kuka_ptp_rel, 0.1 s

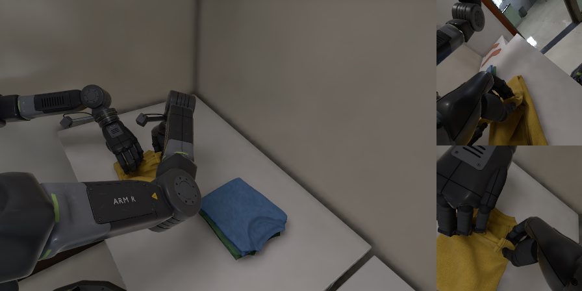R joints 55 2 -59 64 61 -78 -29, 472 67 64, -13 -21 -97, 17 96 -23, 5, tips 16 40 123, 21 60 125, 4 60 125, -13 55 122, -28 57 110. L joints 22 37 -36 105 85 -69 -69, 360 94 64, 10 -25 -96, 16 96 -23, 6, tips 16 -39 123, 21 -59 125, 4 -61 125, -13 -57 121, -28 -58 109. Torso joints 341. Base. Camera 86 -498 682, 58 51 -64, 70 -71 8

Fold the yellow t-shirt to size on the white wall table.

R: PTP_REL {A1 0.23, A2 -0.95, A3 -0.30, A4 -1.62, A5 -0.18, A6 0.18, A7 -0.34}
R: GRIP(0.0)
L: PTP_REL {A1 -0.28, A2 0.17, A3 0.17, A4 -0.74, A5 0.39, A6 0.07, A7 -1.10}
L: GRIP(0.0)
